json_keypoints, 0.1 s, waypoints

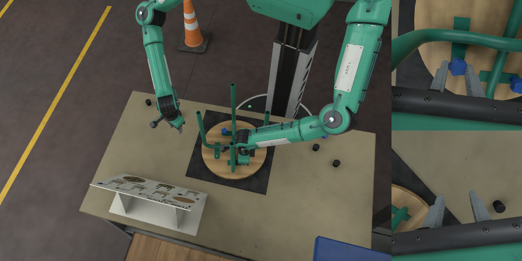R 514 -285 115, -1 1 -100, -14 -99 -1, 43. L 473 55 57, -1 -1 -100, -90 -43 1, 29. Base. Camera 1001 336 1431, -35 -35 -87, -55 83 -12
{"right": {"points": [515.0, -285.9, 235.1, 518.5, -254.0, 115.3, 510.0, -316.0, 114.9]}, "left": {"points": [473.9, 56.3, 176.7, 450.8, 45.0, 57.0, 494.7, 65.8, 56.4]}, "base": [0.0, 0.0, 0.000]}

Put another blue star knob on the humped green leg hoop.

{"right": {"points": [515.1, -285.6, 234.9, 518.7, -254.0, 115.1, 510.6, -316.0, 114.8]}, "left": {"points": [472.9, 56.1, 175.0, 454.6, 52.6, 54.9, 492.7, 57.9, 55.1]}, "base": [0.3, 0.5, -0.001]}
